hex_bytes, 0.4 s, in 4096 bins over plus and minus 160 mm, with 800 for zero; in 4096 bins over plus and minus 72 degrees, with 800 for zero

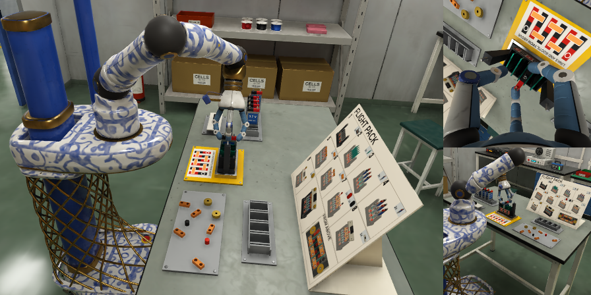R 46 549 949, -4 91 -40, 8 41 91, 44, tips 0 -27 145, 29 13 146, -29 13 146. Base. Camera 658, 2 53 85, 100 -4 0

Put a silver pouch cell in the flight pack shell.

8008108248008008008A580072781890488E83570188E833800800800
